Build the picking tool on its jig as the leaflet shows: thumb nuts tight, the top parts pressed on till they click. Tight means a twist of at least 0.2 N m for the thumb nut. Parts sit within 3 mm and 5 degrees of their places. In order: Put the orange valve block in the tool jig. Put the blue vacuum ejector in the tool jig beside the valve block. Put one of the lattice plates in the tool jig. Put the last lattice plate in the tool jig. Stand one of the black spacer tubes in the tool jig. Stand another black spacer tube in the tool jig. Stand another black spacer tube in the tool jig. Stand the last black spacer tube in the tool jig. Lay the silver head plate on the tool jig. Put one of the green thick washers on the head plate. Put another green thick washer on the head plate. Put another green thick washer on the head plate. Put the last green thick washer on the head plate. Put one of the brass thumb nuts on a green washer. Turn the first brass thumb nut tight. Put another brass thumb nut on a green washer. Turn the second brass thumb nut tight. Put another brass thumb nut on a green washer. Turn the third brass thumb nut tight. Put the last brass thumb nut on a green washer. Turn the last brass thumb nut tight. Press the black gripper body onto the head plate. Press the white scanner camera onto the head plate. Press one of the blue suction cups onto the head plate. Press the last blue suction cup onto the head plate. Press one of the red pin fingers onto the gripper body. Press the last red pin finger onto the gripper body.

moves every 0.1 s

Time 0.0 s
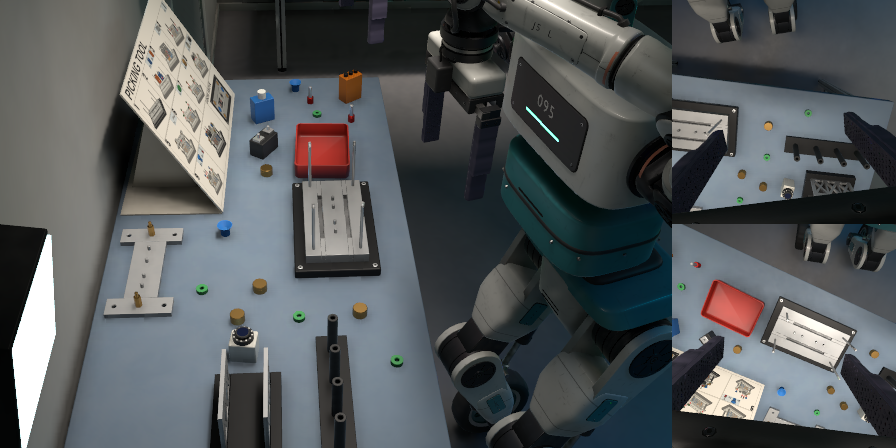C541 R515656553500600500533500406128e554614613 L545668470500600500533500406128e601614421

hold
B501500496
B505500484
B510500469
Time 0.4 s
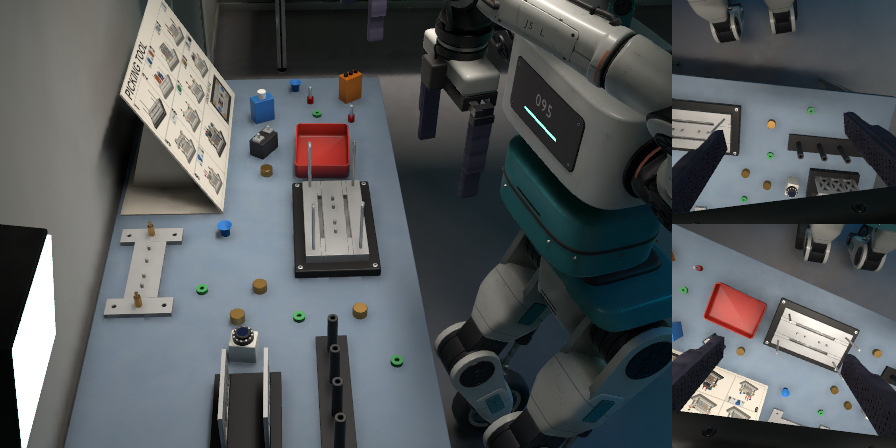C541 R515656556500600500530500405128e555614614 L543668472500600500530500405128e598614421

R499501501 B515499455
B518499444
L499500501 B520499436
R500500501 B522499432
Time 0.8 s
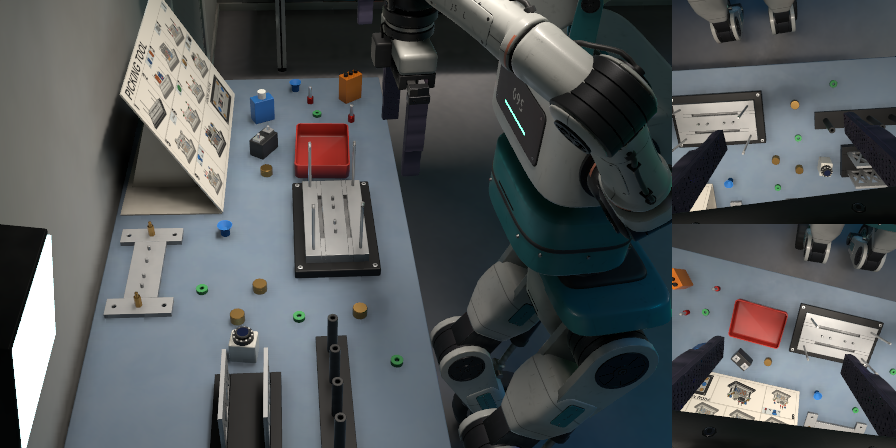C541 R514656571500600500515500401128e563614622 L528668483500600500515500401128e574614425

L500500501 B522499431
B521499434
B519498440
B516499450
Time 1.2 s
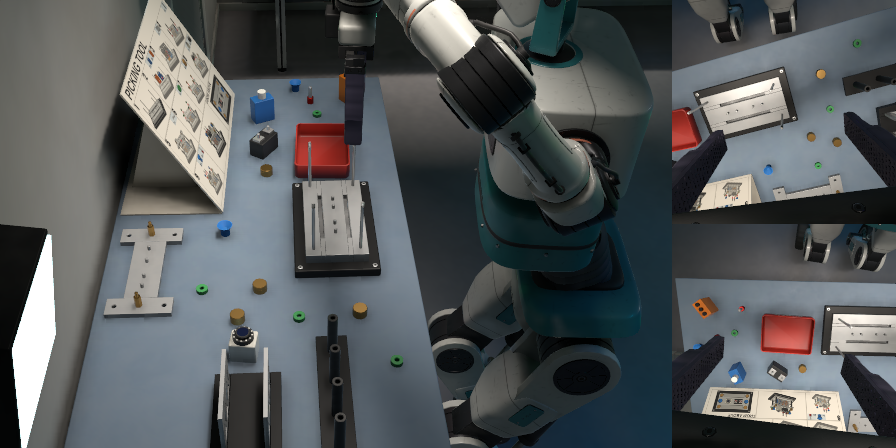C541 R517656591500600500492500400128e575614630 L511668503500600500493500400128e545614435

B512500462
B507500477
R500499498 L501500498
hold
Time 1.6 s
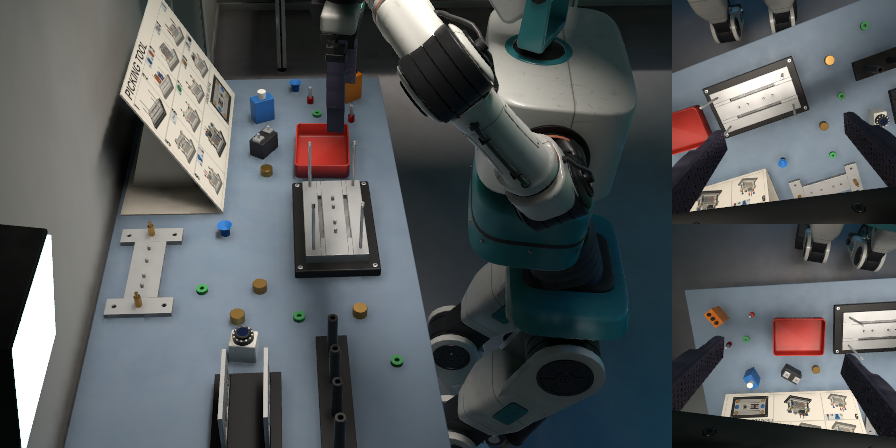C541 R519656596500600500486500401128e580614632 L508668508500600500487500401128e535614440

hold
hold
hold
hold
R500499501
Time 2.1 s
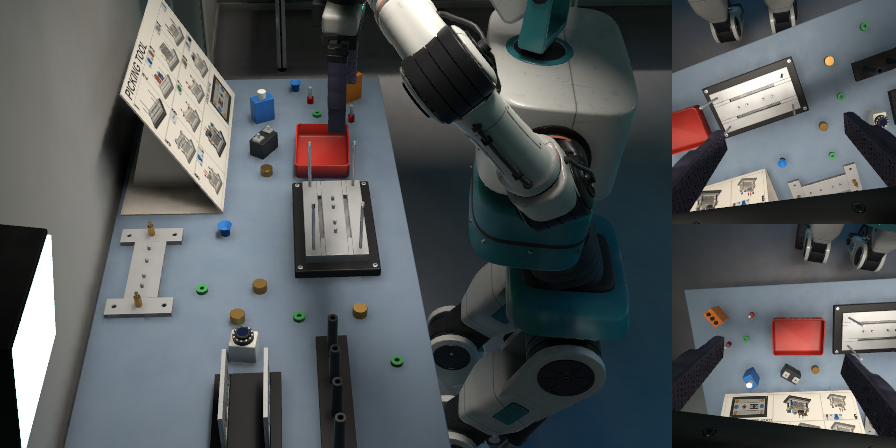C541 R519656596500600500487500401128e580614632 L508668508500600500487500401128e536614439

R501499505500501501500
R502498511500502502500
R503497517501503502500e512501504
R503497522501504502500e515500504
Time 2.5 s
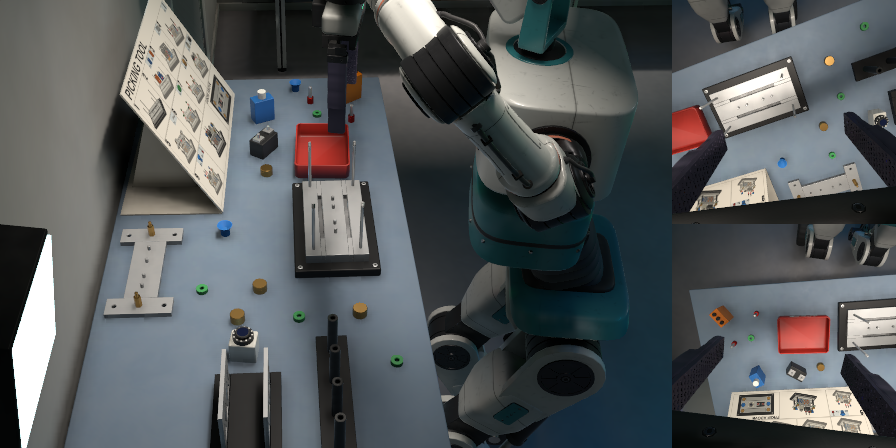C541 R520655601498600500484500401128e583615633 L508668508500600500487500401128e535614439

R505496526501505503500e518502507
R507497531501505503500e521505508
R510498535500505504500e523507509
R512498538500506504500e526509511
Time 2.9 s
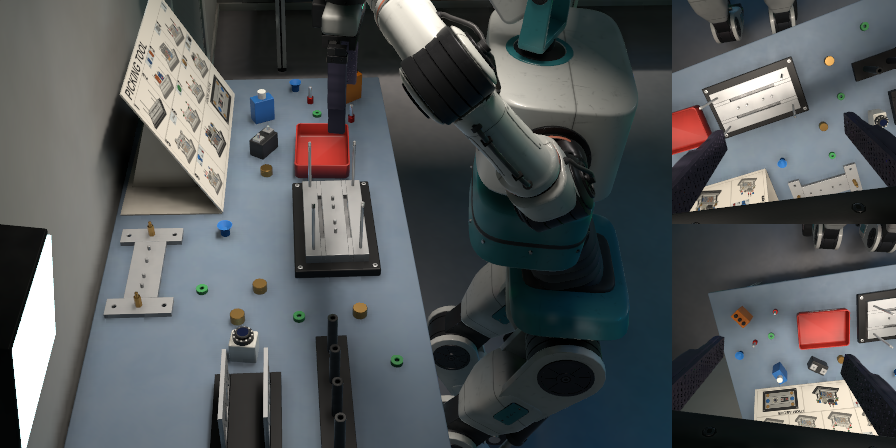C541 R522654614493600501476499403128e592617637 L508668508500600500487500401128e535614439

R515500540500506503500e526511511
R517504542499506503500e527514512
R518508542498506503500e527518513
R519512541498505503500e526521513
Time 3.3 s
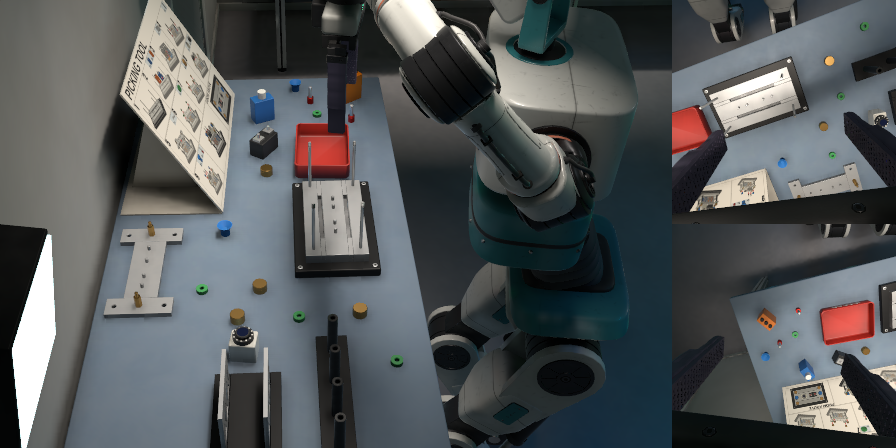C541 R530656632487599499468495406128e604624643 L508668508500600500487500401128e535614439

R520516539498504502500e525524513
R520521536497503502500e522526513
R518526533496501501500e519529513
R515530528495500501500e514531513
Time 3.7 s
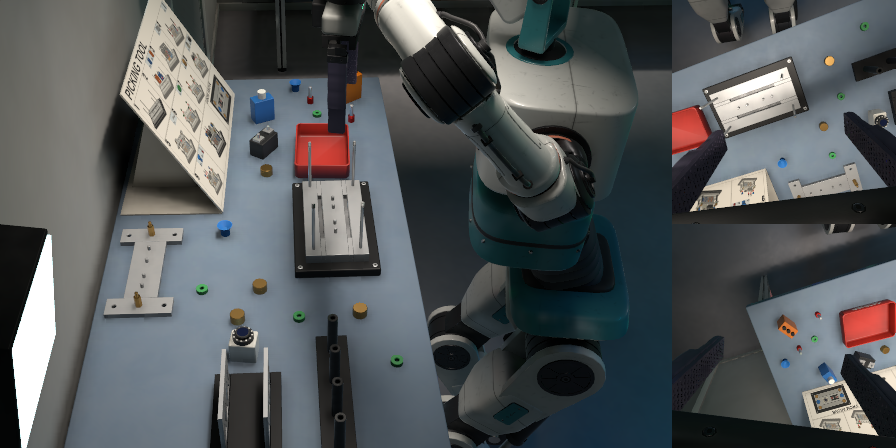C541 R538665649483598494464488407128e614636649 L508668508500600500487500401128e535614439

R511534523495498500500e510534513
R507536517496495500500e505533512
R502537511496493499500e500532511
R498537506496492499500e495530510
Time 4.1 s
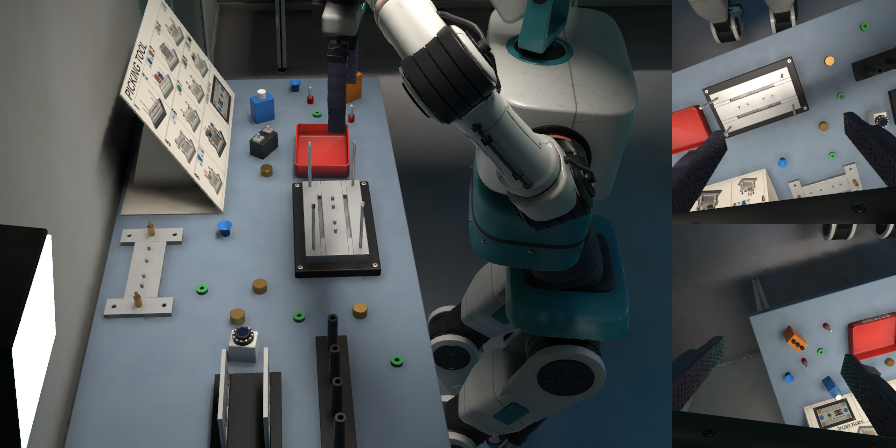C541 R541678656483597485469481407128e617652655 L508668508500600500487500401128e535614439

R493536502497490499500e489530510
R489533497499489499500e486529509
R486530493500487499500e482526508
R484527490500486499500e478522508
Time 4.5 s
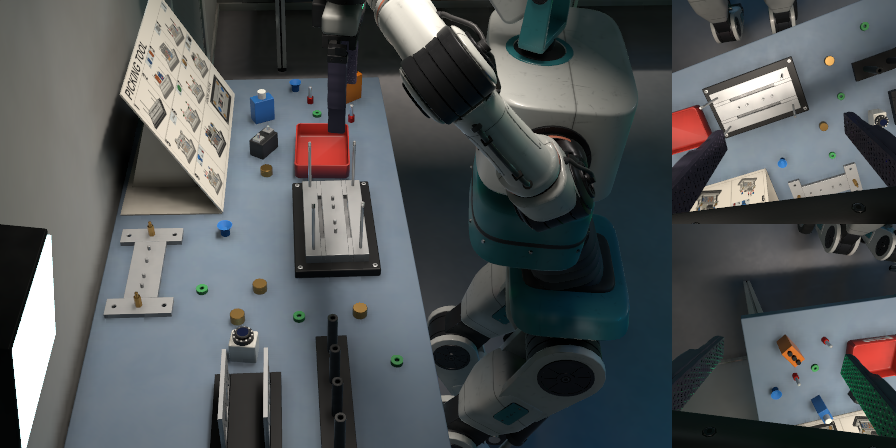C541 R537696655488597478487477404128e611664659 L508668508500600500487500401128e536614439

R481523488501486499500e476517506
R480519487503485499500
R481515487504485499500
R481511488505486500500e477506501 Le500500500
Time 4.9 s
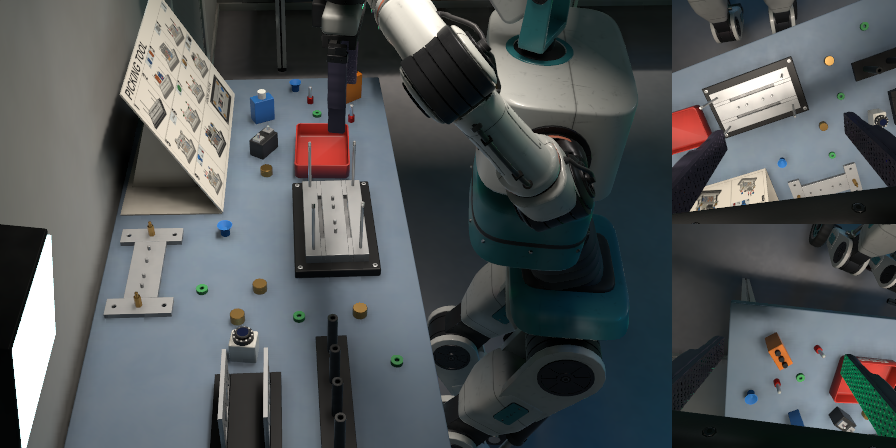C541 R528704650494598480509480402128e600671661 L508668508500600500487500401128e536614439

R482508489505487500500e479501499
R482505489506486500500e478498500 Le500500500
R484504490506487499500e480498498
R486501492506490500500e483497498
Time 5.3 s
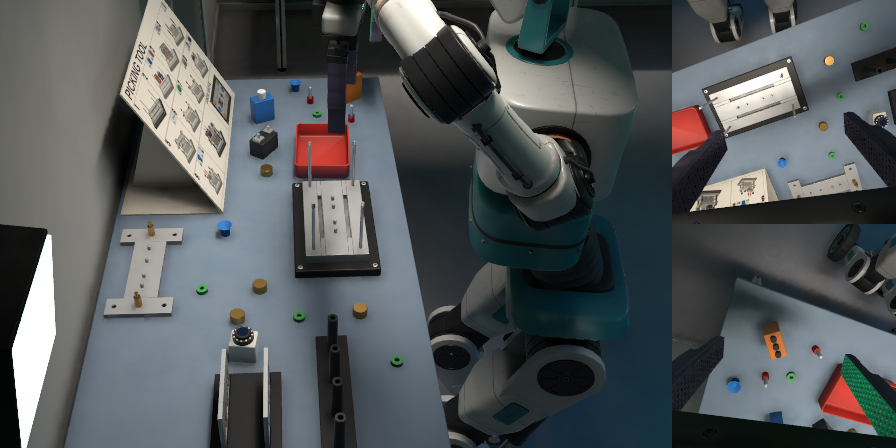C541 R521707645498599487529488405128e590671661 L508668508500600500487500401128e536614439

R489500494506491500500e486495498
R490499496506492500500e488494498
R491498496505493500500e489494498
R493498497504494500500e491494498
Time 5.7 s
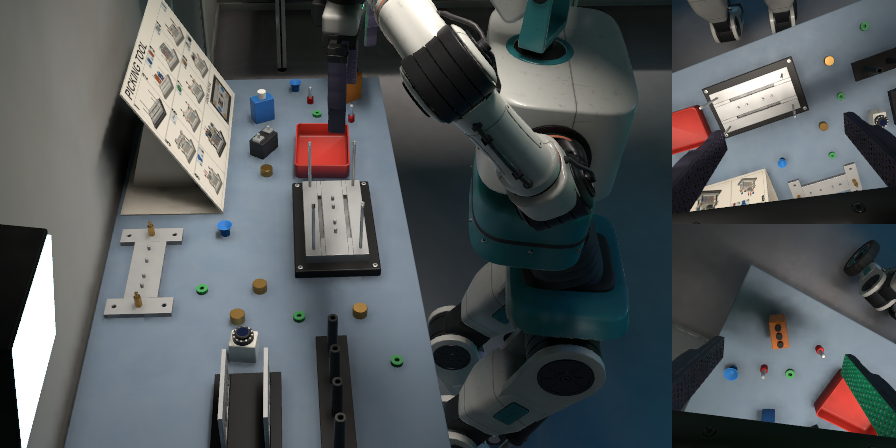C541 R516707643500600496541497409128e584668660 L508668508500600500487500401128e535614439

R495499498503496500500
R497499499502498500500
R499500500501499500500
R500500500
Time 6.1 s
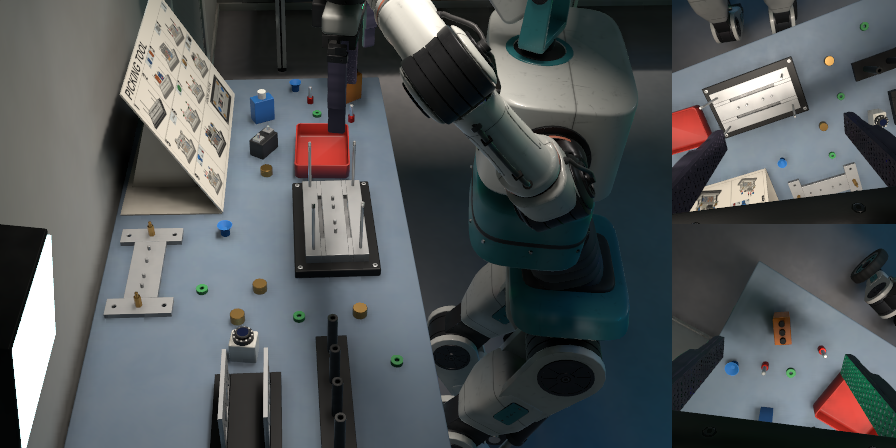C541 R515706642500600500545500411128e582667659 L508668508500600500487500401128e536614439

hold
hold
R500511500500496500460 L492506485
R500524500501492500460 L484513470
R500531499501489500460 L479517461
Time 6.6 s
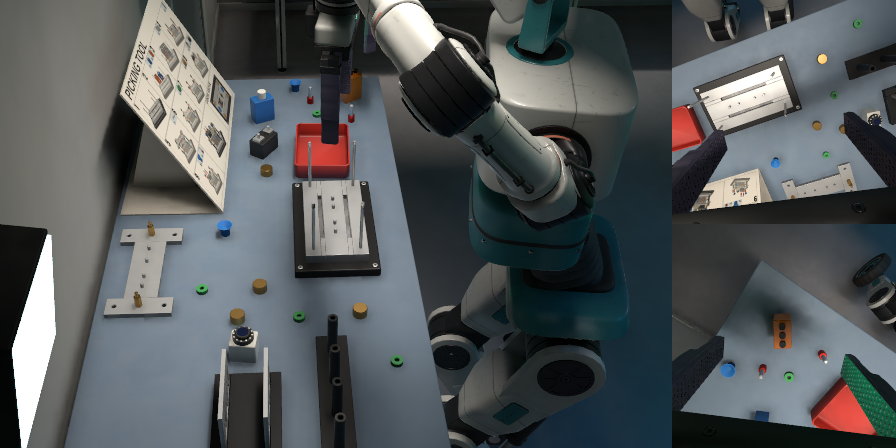C541 R515711642500600500550500414128e583669660 L505671502500600500487500401128e535617434

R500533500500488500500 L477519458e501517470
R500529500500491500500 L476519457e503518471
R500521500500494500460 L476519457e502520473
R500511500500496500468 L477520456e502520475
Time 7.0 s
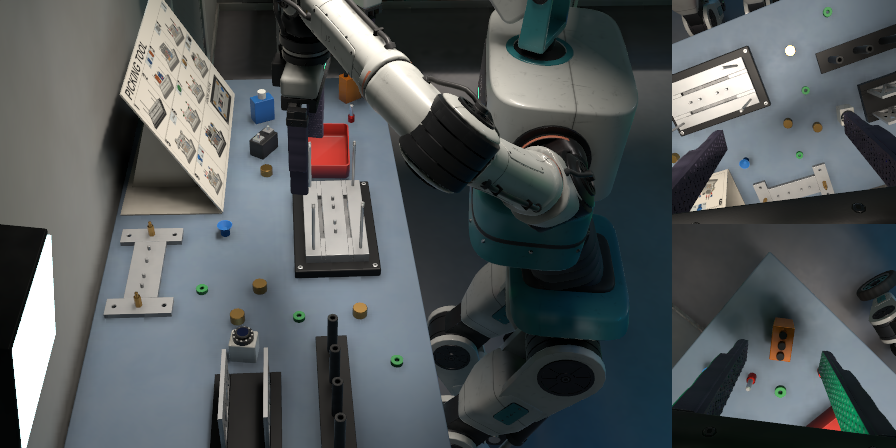C541 R515724642500600501562500422069e586671660 L494679483500600501487501401128e535626421

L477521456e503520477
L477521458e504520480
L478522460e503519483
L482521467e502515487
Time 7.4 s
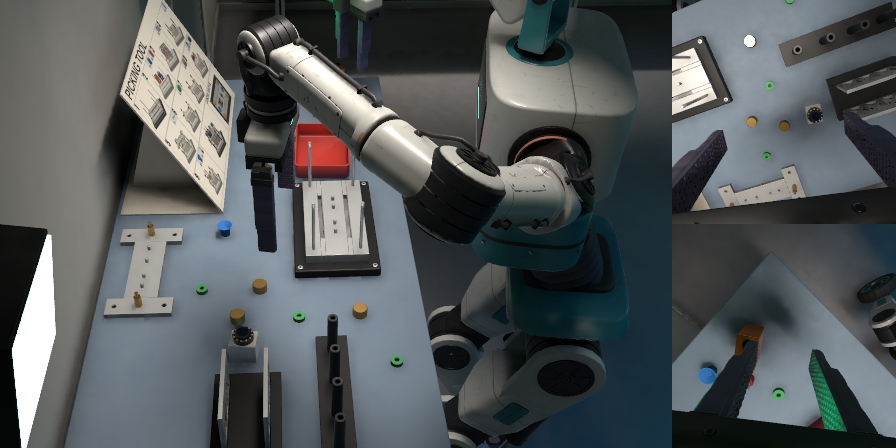C541 R515725642500600501563500423056e586671660 L484689464500600501487501401128e537635411

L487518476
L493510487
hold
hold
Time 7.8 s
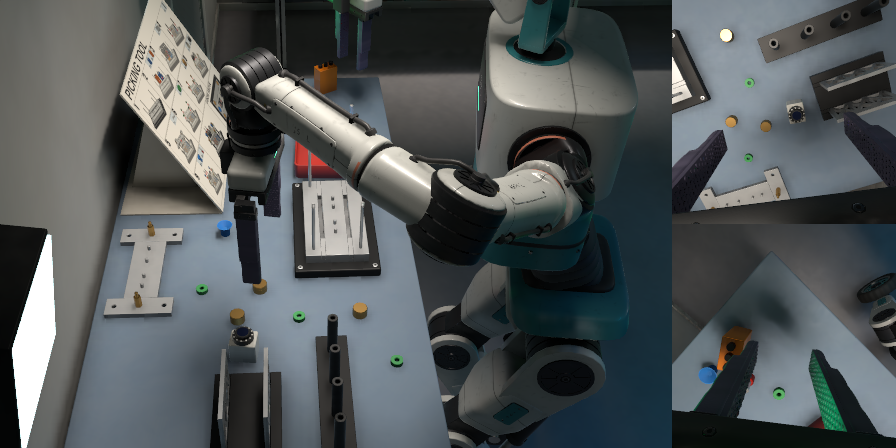C541 R515725642500600501563500423056e586671660 L481694457500600500487500401128e537638409

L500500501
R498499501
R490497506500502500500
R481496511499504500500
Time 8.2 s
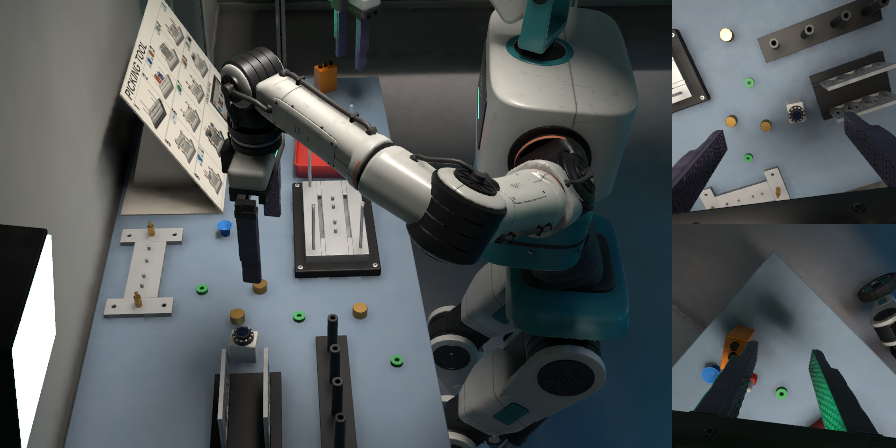C541 R513724644500600501562500422056e584671660 L481694457500600500487500401128e537638409

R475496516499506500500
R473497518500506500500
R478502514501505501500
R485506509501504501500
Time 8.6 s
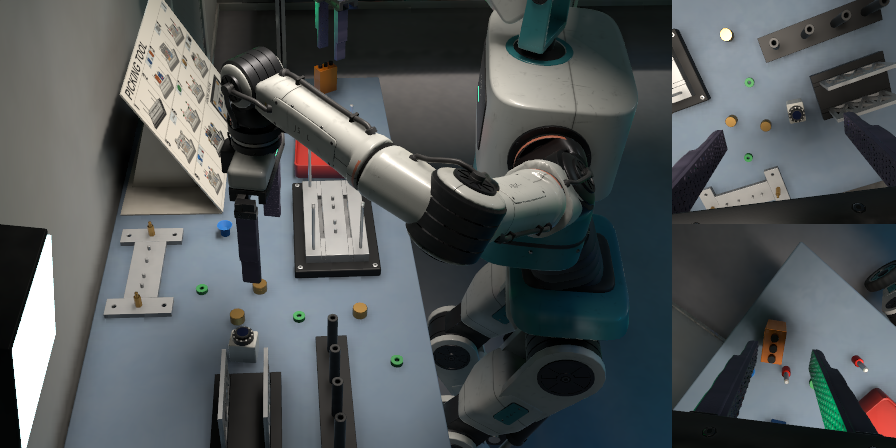C541 R503723650501600499556499417056e575671658 L481694457500600500487500401128e537638409

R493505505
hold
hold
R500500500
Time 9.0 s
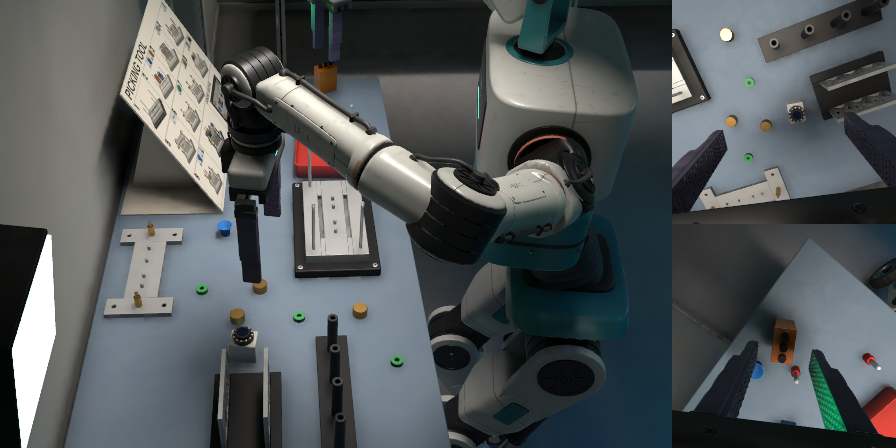C541 R500725651500600500554500416056e574671658 L481694457500600500487500401128e537638409

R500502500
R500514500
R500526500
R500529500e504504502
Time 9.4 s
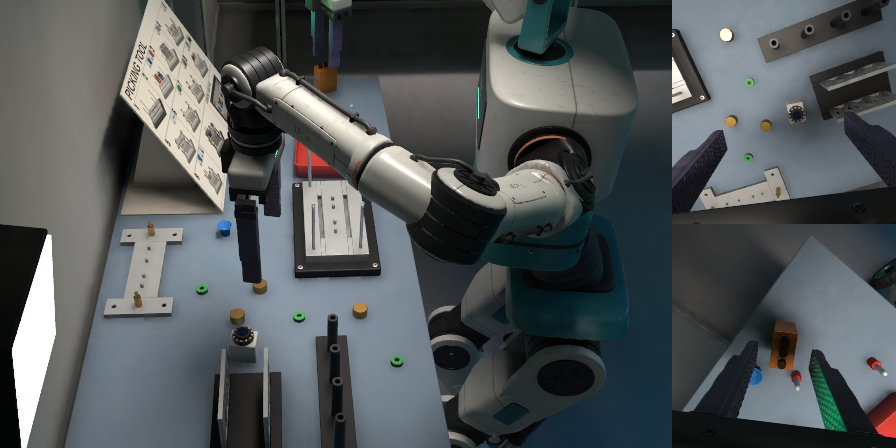C541 R500731651500600500554500416056e574673658 L481694457500600500487500401128e537638409

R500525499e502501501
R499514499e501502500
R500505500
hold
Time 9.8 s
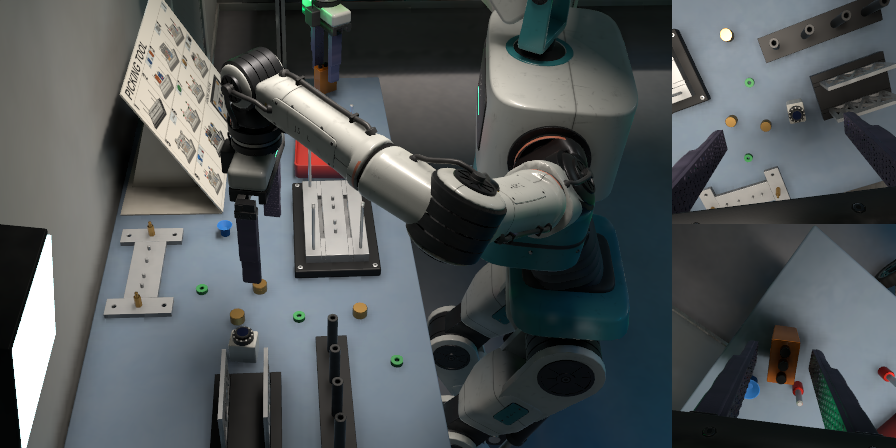C541 R500738651500600500554500416056e575674658 L481694457500600500487500401128e537638409

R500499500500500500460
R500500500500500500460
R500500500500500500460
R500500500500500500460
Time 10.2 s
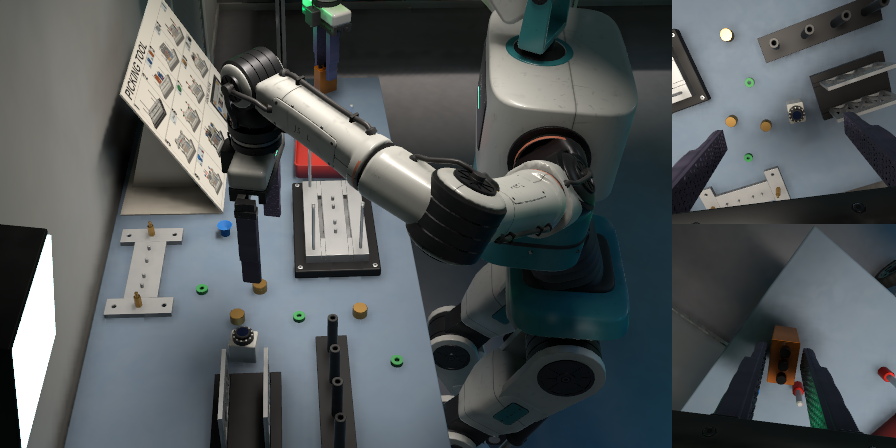C541 R500738651500600500554500416028e575674658 L481694457500600500487500401128e537638409

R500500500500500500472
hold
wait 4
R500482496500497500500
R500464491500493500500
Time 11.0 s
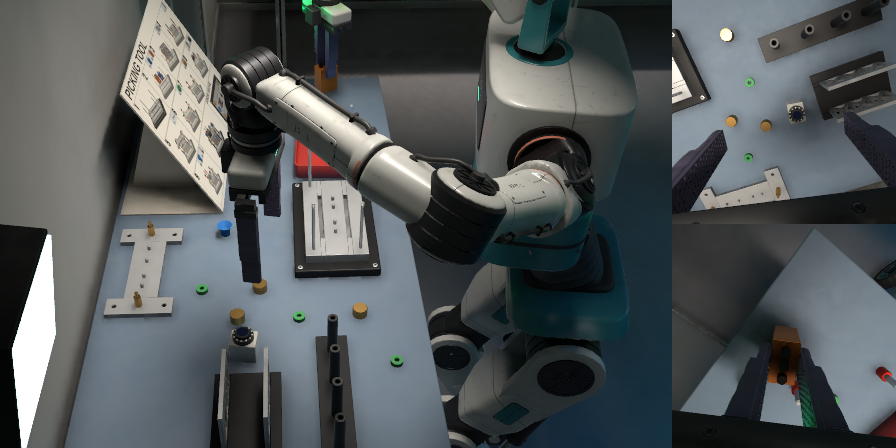C541 R500735651500600500556500417027e575673658 L481694457500600500487500401128e537638409

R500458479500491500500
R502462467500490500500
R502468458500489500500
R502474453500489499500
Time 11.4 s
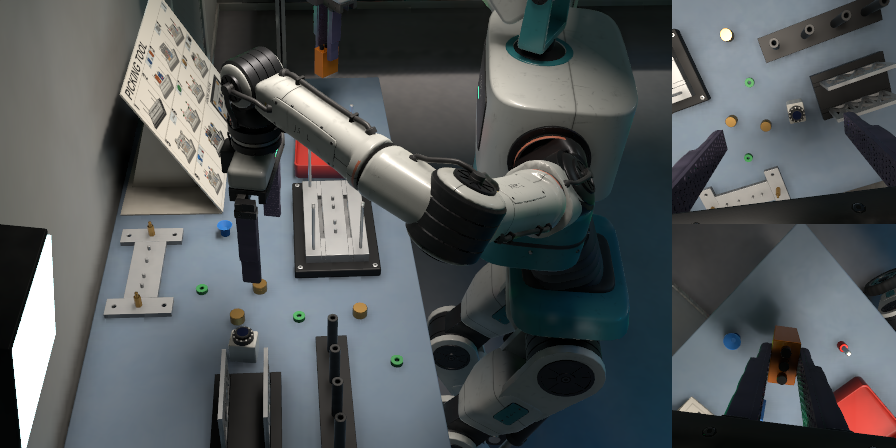C541 R501718637499600500568501427027e571669657 L481694457500600500487500401128e537638409

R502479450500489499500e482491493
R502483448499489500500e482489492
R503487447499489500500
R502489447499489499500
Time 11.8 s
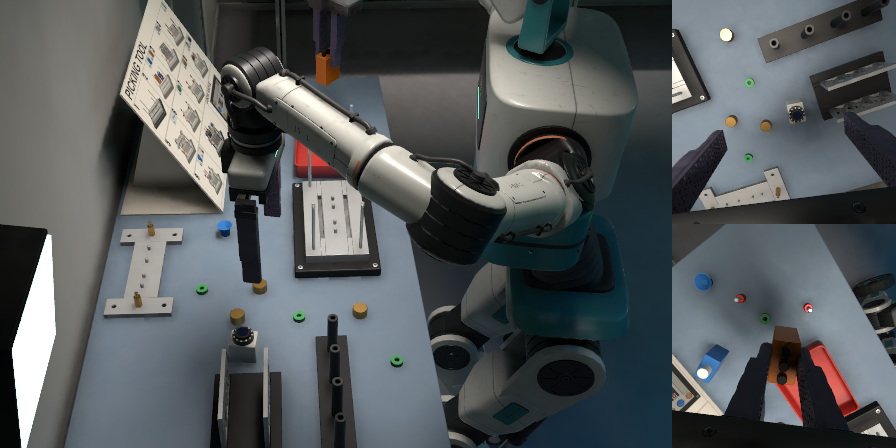C541 R502710614499600501579501439027e562665653 L481694457500600500487500401128e537638409

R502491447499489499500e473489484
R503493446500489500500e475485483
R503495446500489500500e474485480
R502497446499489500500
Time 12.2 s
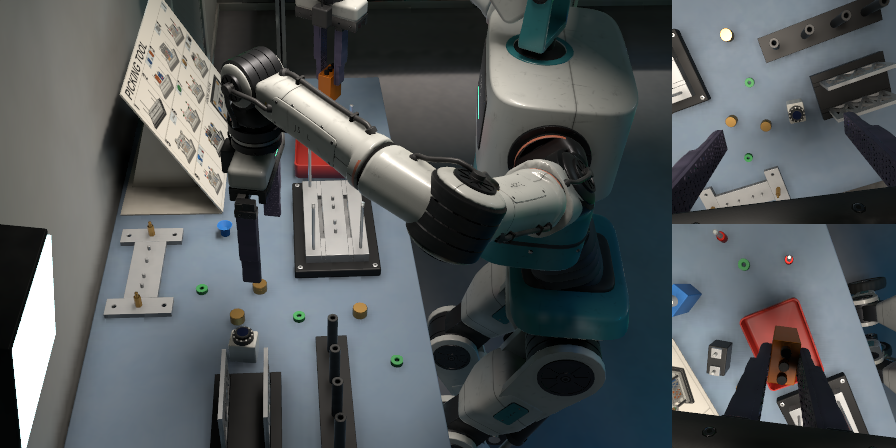C541 R503707593500600501588501452027e550660645 L481694457500600500487500401128e537638409

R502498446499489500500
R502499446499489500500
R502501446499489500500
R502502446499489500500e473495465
